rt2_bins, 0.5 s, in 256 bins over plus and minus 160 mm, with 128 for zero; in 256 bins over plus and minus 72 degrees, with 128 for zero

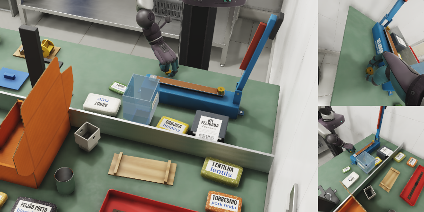R 448 -166 854, 1 1 -100, 69 73 2, 20, tips 15 30 124, 24 65 125, 7 65 125, -10 41 58, -22 40 53. Base. Camera 1840 -242 2055, -70 2 -71, 0 100 4

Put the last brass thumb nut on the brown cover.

0 128 128 134 127 126 130 241 128 129 127 128 128 128 128 128 128 127 130 126 128 129 127 128 128 128
